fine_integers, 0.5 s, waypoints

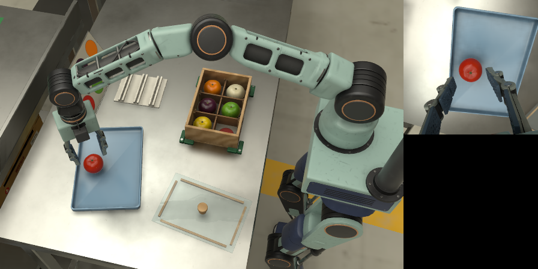R 677 179 89, -1 1 -100, -76 -65 0, 64. Base. Camera 200 723 1174, 15 -53 -84, -96 -27 0
67651,17890,8928,-28460,13170,158,6401,0,0,0

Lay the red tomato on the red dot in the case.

67798,17714,5895,-28464,13171,170,6401,-5,-9,0
